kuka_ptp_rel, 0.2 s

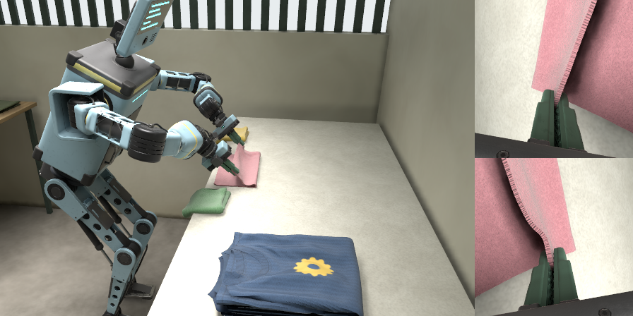R joints 117 39 -108 119 32 -61 6, 554 -110 859, 68 21 -71, 72 0 69, 3. L joints 101 47 -90 123 30 -70 -8, 546 157 862, 69 -14 -71, -72 2 -70, 3. Torso joints 384. Base. Camera 729 -1481 1540, -11 90 -41, 99 12 0

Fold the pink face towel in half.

R: PTP_REL {A1 -3.56, A2 0.67, A3 -0.89, A4 3.46, A5 -10.89, A6 -3.64, A7 4.34}
R: GRIP(0.0)
L: PTP_REL {A1 -3.96, A2 1.24, A3 -1.32, A4 3.79, A5 -11.23, A6 -0.80, A7 4.43}
L: GRIP(0.0)
